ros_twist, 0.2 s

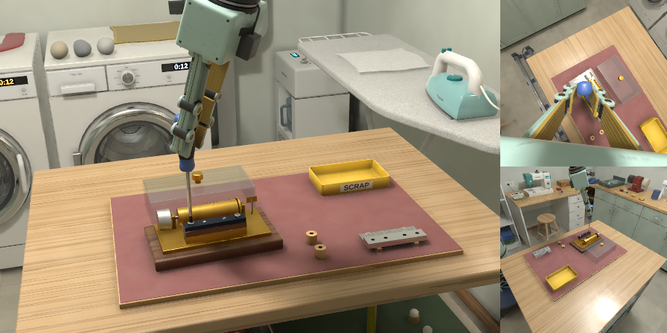R 658 -461 240, 28 -19 -94, -59 -81 -2, 32. Camera 755 580 652, -17 -90 -41, -98 20 -3

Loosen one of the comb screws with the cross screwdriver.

twist: {linear: {x: -0.004, y: -0.006, z: 0.000}, angular: {x: 0.00, y: 0.00, z: 0.74}}
gripper: {position: 0.001}
